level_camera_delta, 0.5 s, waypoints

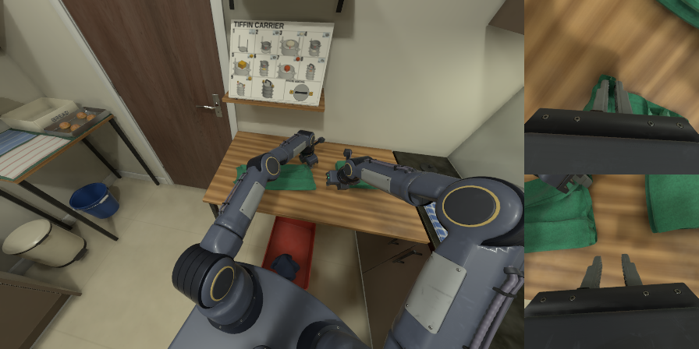R 310 603 474, 1 90 43, 100 0 -4, 31. L 265 698 674, 32 94 13, 38 0 -93, 10. Base. Head 29 49. Camera 719, 0 75 66, 100 0 0

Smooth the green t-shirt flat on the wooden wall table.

R500500500 L499501504500500500497 B500500500 E501500
